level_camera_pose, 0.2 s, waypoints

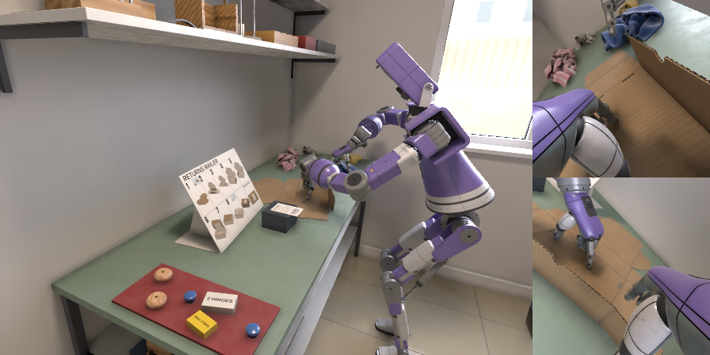R 401 508 1562, -1 100 2, -100 -1 6, 71, tips 15 -11 123, 15 105 124, 6 44 74, -10 40 66. L 234 597 1426, 0 100 3, -16 3 -99, 70, tips 10 13 120, 16 -101 125, 6 -44 75, -10 -40 66. Base. Camera 1410, 1 34 94, 100 -2 0
R600627641499600502400499506071t500500500i500500500m500500500r500500500 L558649606500600503484503401070t500500500i500500500m500500500r500500500 B500500500

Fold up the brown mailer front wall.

R607626648504600502400504493071i500501500 L558653605500600500484500401056t502494502i499509502
